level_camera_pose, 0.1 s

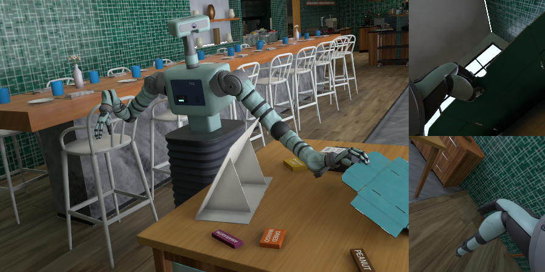R -537 460 1894, -3 100 -8, -32 -9 -94, 81, tips 13 -10 103, 18 89 104, 3 90 105. L 524 524 1345, 67 34 -67, -25 94 23, 0, tips 14 -38 102, 17 -47 105, 4 -46 105. Base. Camera 642, -3 26 96, 100 10 0
R366615723497600492468491406081t500500500i500500500m500500500 L631631586567534433475594523000t500500500i500500500m500500500 B500500500

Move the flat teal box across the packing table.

L629621588571524433483597516000t503477487i499521489m500509495
